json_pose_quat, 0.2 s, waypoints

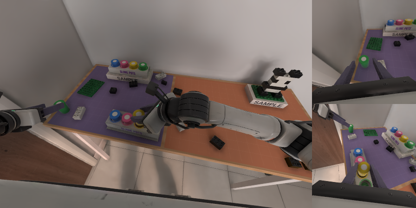R 402 99 104, 35 61 -71, 87 -49 0, 45. L 420 487 83, 77 14 -62, 18 -98 0, 68. Base. Camera 145 7 503, 62 6 -78, 10 -100 0
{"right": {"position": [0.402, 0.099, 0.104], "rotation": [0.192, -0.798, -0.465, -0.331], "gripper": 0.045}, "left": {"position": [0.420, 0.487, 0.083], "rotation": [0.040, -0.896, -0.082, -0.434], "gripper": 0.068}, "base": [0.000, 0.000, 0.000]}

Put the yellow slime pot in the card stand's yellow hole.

{"right": {"gripper": 0.039}, "left": {"rotation": [0.042, -0.896, -0.081, -0.435]}}
